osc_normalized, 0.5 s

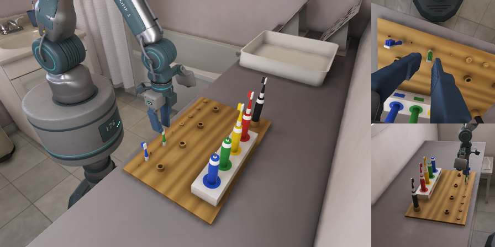R 431 -61 110, -1 0 -100, 30 95 0, 25. Camera 666 -603 616, -21 73 -65, 96 28 0

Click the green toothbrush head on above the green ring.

[0.002, 0.011, -0.355, -0.009, -0.010, 0.000, 0.45]
